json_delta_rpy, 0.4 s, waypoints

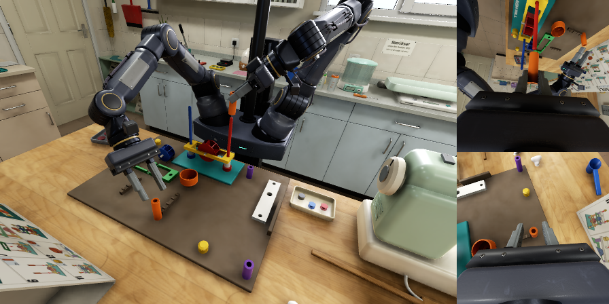R 660 -3 109, 18 65 -74, 97 -26 1, 39. L 388 78 285, 19 -69 -70, 96 26 1, 20. Base. Camera 935 299 491, -77 -31 -56, -42 90 7

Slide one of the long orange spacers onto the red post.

{"right": {"position": {"x": 0.0, "y": -0.3, "z": -0.1}}, "left": {"position": {"x": 0.3, "y": -0.4, "z": -11.4}, "grip": 0.00}, "base": {"forward": 0.1, "left": 0.1, "turn_left": 0.0}}
